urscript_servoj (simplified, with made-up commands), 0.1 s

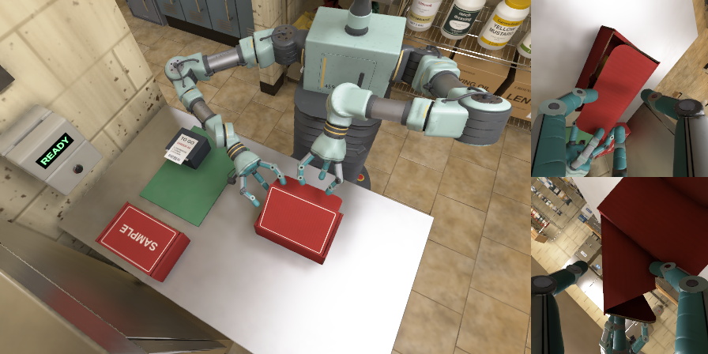R joints 78 65 -94 122 -111 6 81, 508 -130 148, 52 81 -27, -85 47 -23, 98, tips 0 -58 147, 48 28 147, -49 29 146. L joints 117 18 -98 122 -131 97 129, 468 5 217, 54 -7 -84, 54 80 27, 70, tips 0 43 146, 37 -22 146, -38 -22 146. Torso joints 364. Base. Camera 877 39 985, -44 -21 -88, -32 95 -7
right: servoj([1.3617, 1.1429, -1.6452, 2.1352, -1.9376, 0.1131, 1.4211])
right: rq_move(79)
right: set_thumb([0.000, -0.058, 0.147])
right: set_index([0.048, 0.028, 0.147])
right: set_middle([-0.049, 0.029, 0.146])
left: servoj([2.0374, 0.3067, -1.7030, 2.1333, -2.2793, 1.6963, 2.2585])
left: rq_move(129)
left: set_thumb([0.000, 0.043, 0.146])
left: set_index([0.037, -0.022, 0.146])
left: set_middle([-0.038, -0.022, 0.146])
set_torso([0.364])
set_base([0.000, 0.000, 0.0000])

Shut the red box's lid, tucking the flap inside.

right: servoj([1.3513, 1.1408, -1.6520, 2.1263, -1.9375, 0.1028, 1.4198])
right: rq_move(58)
right: set_index([0.068, 0.038, 0.143])
right: set_middle([-0.045, 0.027, 0.146])
left: servoj([2.0369, 0.3033, -1.7033, 2.1262, -2.2775, 1.6954, 2.2536])
left: rq_move(128)
left: set_thumb([0.000, 0.043, 0.147])
left: set_index([0.038, -0.022, 0.146])
left: set_middle([-0.038, -0.021, 0.146])
set_base([0.000, 0.000, 0.0003])
